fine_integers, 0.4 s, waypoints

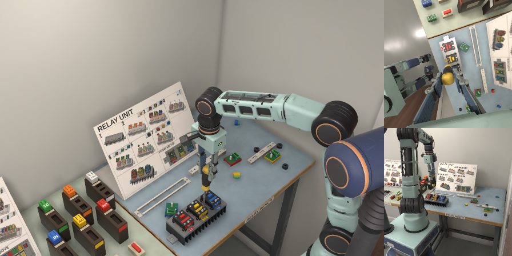R 449 148 276, -1 -3 -100, 100 8 -1, 31. Base. Camera -337 883 1382, 58 -49 -65, -62 -78 4
44887,14828,27608,21234,22970,-359,3080,0,0,0

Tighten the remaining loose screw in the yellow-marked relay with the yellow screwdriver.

45207,14936,27634,9843,29600,-254,2205,-1,-1,0
